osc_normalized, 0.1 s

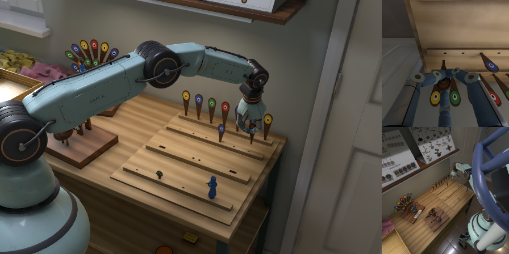R 657 -344 119, 24 0 -97, 48 87 12, 0, tips 0 -7 143, 7 3 144, -9 4 146. Base. Camera -496 -694 919, 74 38 -56, 47 -88 3

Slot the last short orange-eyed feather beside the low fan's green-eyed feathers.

[0.000, 0.000, 0.000, 0.000, 0.000, 0.000, 0.77, 0.000, 0.000, 0.000, 0.000, 0.000, 0.000, 0.000, 0.000, 0.000, 0.000, 0.000, 0.000]
